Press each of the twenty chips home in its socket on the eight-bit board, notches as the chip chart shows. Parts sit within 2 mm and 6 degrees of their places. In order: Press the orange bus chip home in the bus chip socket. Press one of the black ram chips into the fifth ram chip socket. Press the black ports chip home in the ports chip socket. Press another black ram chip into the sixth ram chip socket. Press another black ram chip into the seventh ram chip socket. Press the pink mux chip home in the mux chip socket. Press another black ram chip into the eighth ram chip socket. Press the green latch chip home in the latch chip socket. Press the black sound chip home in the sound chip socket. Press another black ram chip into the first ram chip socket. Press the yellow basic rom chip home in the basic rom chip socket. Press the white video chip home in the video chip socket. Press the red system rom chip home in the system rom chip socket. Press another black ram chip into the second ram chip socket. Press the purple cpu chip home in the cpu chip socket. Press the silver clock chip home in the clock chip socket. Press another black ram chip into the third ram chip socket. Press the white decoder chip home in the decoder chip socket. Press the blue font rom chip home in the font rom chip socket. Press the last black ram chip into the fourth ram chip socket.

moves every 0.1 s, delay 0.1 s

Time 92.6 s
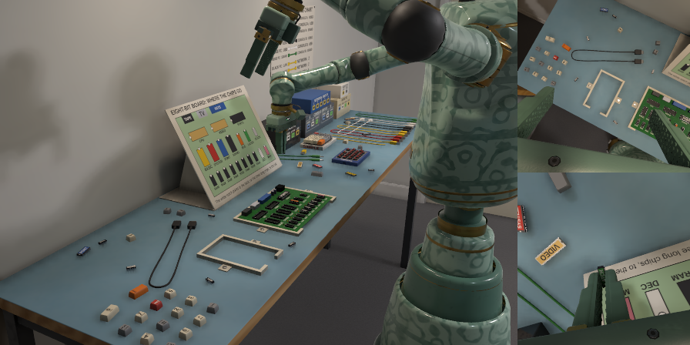C520 R518630642500600500443500418006e585562673 L497544505458591499522511597110e559517448

R498500434500497500500
R501500434500497500500
R505500436500497501500
R509500436500497500500e484500469
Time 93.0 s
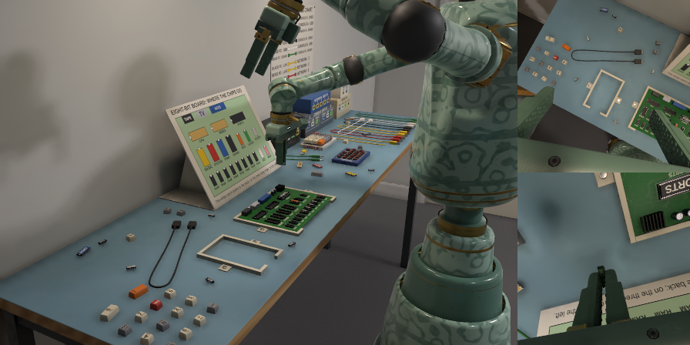C520 R518630615500600501447501415006e576564660 L497544505458591499522511597110e559517448

R514501436499497500500e485500468
R516503439499497500500e487500468
R517510448e491503471
R516517459500498500500
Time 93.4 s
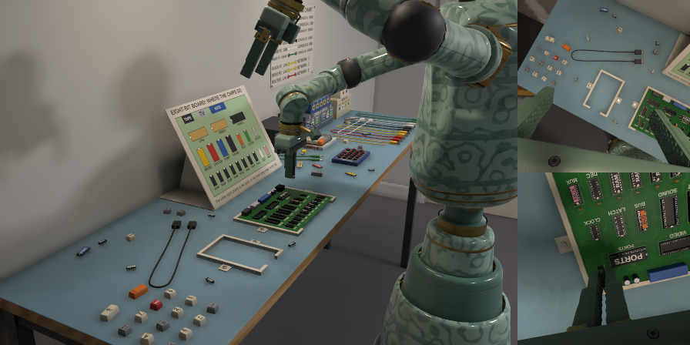C520 R524631589500600500450500413006e570564646 L497544505458591500522511597110e559517448

R511520475500498500500
R506518488
R503511496499499500500
hold
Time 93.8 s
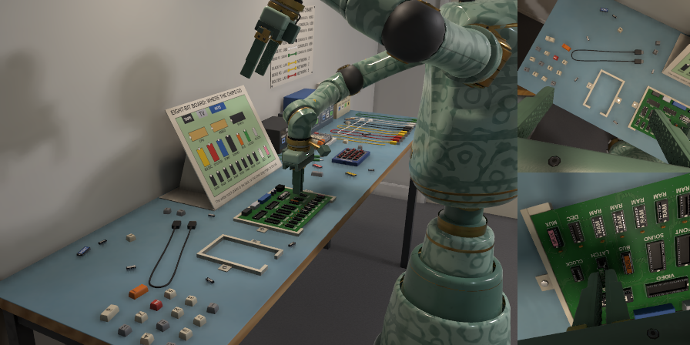C520 R528639580500600500452500412006e570568637 L497544505458591500522511597110e559517449

hold
R500500501
hold
R500502500
R500503500
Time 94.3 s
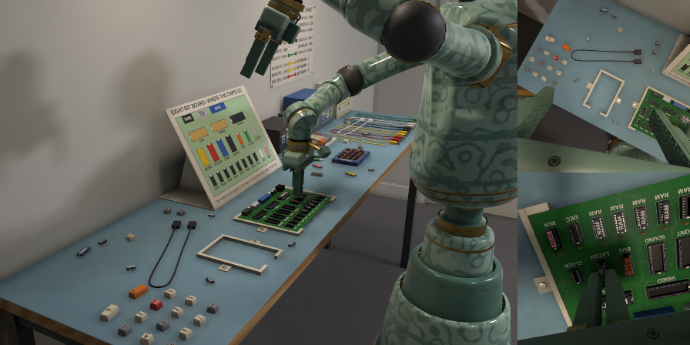C520 R528639580500600500453500412006e570569637 L497544505458591500522511597110e559517448

R500504500
R500504500
R500504500
R500503500
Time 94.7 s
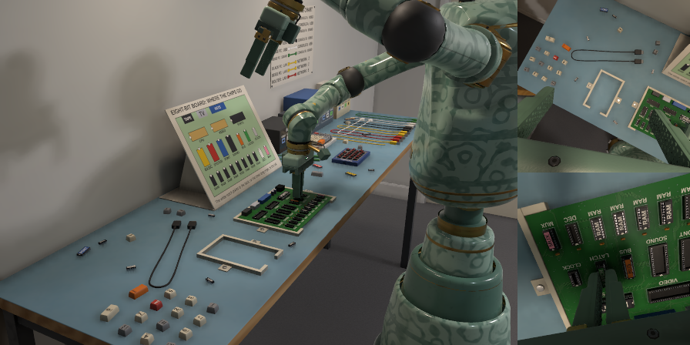C520 R528641580500600500453500412006e570570637 L497544505458591500522511597110e559517448

hold
hold
R500504500 L500500500
R500508500
R501512501
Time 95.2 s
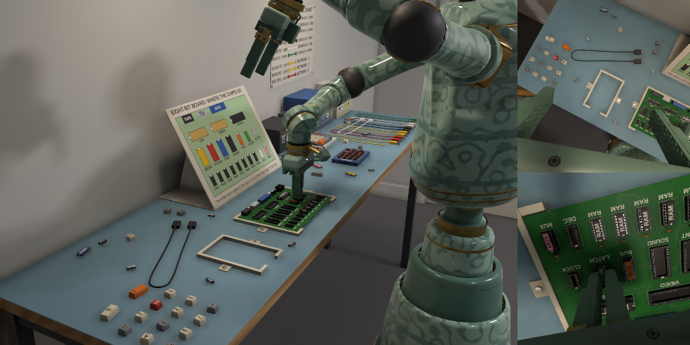C520 R528642579500600500453500412006e570570636 L497544505458591500522511597110e559517448

R500514501
R500515501e502504497
hold
hold
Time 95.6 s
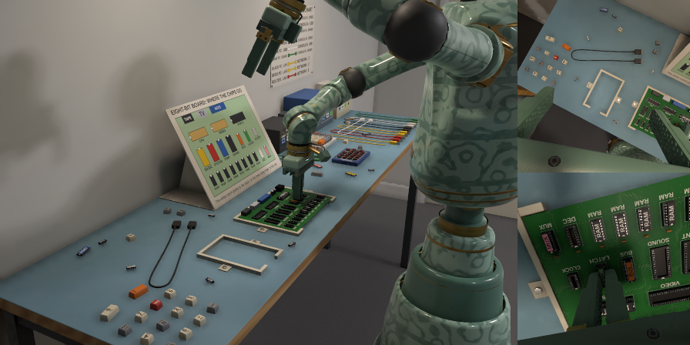C520 R528642579500600500453500412006e570570636 L498544505458591500522511597110e559517448

hold
R500508501
R500502501500500500510
R500501501500500500508
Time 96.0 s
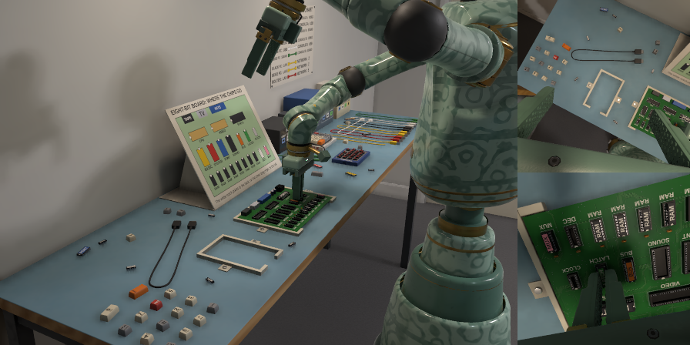C520 R528642579500600500453500412006e570569636 L497544505458591500522511597110e559517448

hold
R501499499
R501498499
R500493500
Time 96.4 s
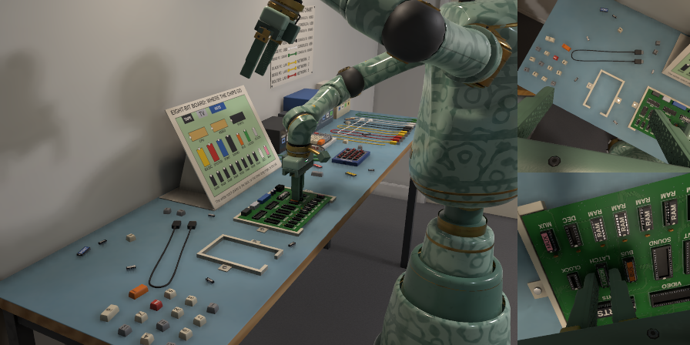C520 R528642580500600500453500412014e570570636 L497544505458591500522511597110e559517448

R501485502500501500500
R504477508500505500500
R509473517500511500519
R517477531500517500500
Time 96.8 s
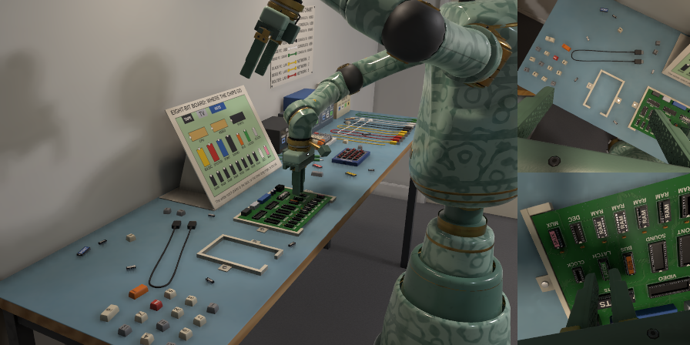C520 R529637581500600500450500413014e569567639 L497544505458591500522511597110e559517448

R524485545500521500500
R528492554500523500500
R530497558500524499500
R531500559500524499500
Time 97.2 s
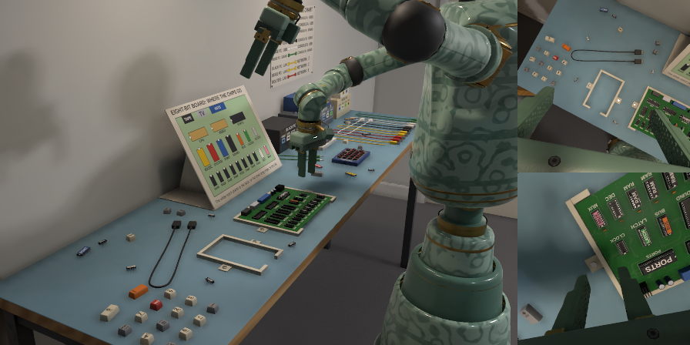C520 R537630598499600500428499430033e576565659 L497544505458591500522511597110e559517448

R531501560500525499500
R531501560500525499500
R531500560501524499500
R532500559501524499500
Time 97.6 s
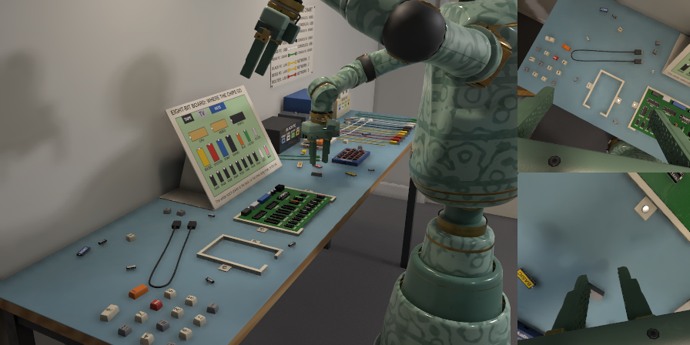C520 R549629622499600499409499459033e593565679 L497544505458591500522511597110e559517448

R531500558500523500500
R531501559500524500500
R530500559500524500500
R530500558500523499500
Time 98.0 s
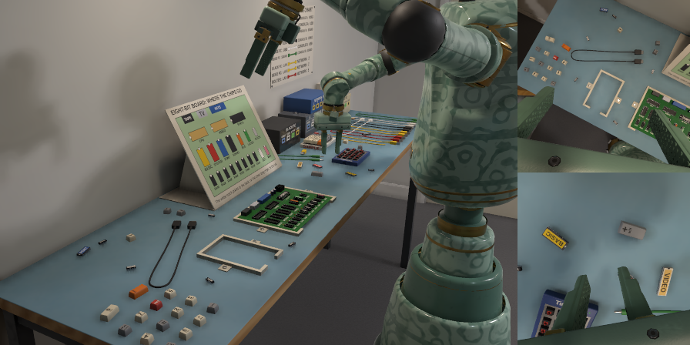C520 R561630647499600500400499493033e616561693 L497544505458591500522511597110e559517448

R530500559500523499500
R531500559501524500500
R531500559501524500500
R530500559500524500500
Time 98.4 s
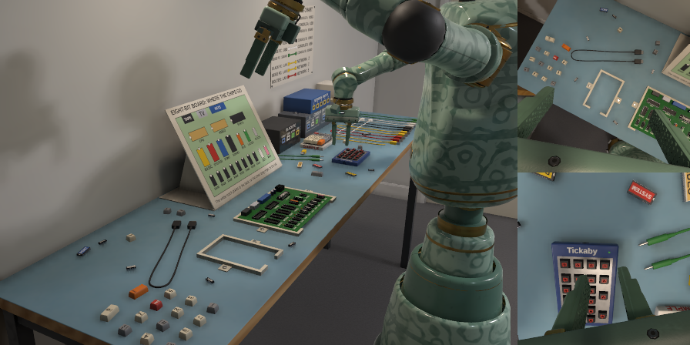C520 R573630672500600500404500527033e636551700 L497544505458591500522511597110e559517448

R530499558500523500500
R530499558500523500500
R530499558500523500500
R530500559500524500500
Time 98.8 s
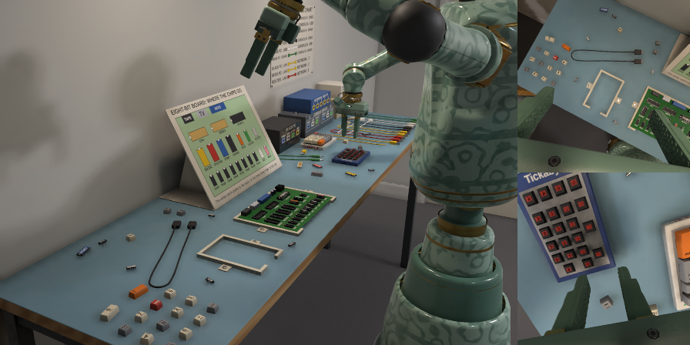C520 R585630697500600500418500557033e649541701 L497544505458591500522511597110e559517448

R530500558500524500500
R530499558501524500500
R530499558501523500500
R530500558500523500500
